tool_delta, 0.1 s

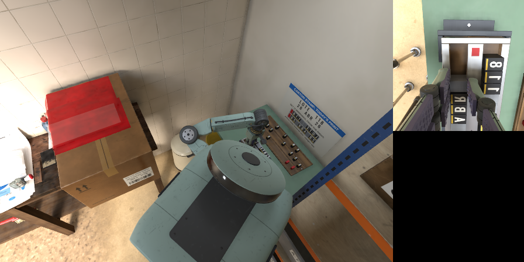R 319 1086 657, 1 100 1, 89 -1 45, 21. Base. Camera 1209, 0 82 57, 100 0 0

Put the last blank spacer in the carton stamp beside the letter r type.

R497501500501500500515 B500500500
